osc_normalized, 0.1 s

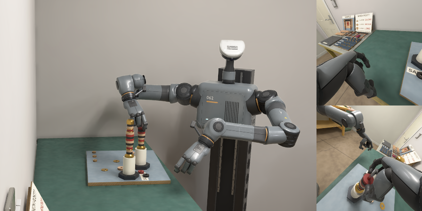R 523 -261 197, -15 13 -98, 73 68 -3, 20, tips 17 21 108, 26 70 110, 6 45 64, -14 43 57. L 670 -1 90, -8 -42 -90, -100 5 7, 23, tips 17 -19 108, 26 -73 109, 6 -44 75, -13 -40 66. Camera 2174 550 648, -90 -40 -18, -41 91 4

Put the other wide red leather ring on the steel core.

[0.041, -0.041, 0.018, 0.000, 0.000, -0.014, 0.44, -0.001, -0.034, 0.000, 0.007, 0.043, -0.007, 0.000, -0.007, 0.025, 0.000, -0.013, 0.025, 0.000, 0.000, 0.000, 0.000, 0.000, 0.000, 0.52, 0.000, 0.000, 0.000, 0.000, 0.000, 0.000, 0.000, 0.000, 0.000, 0.000, 0.000, 0.000]
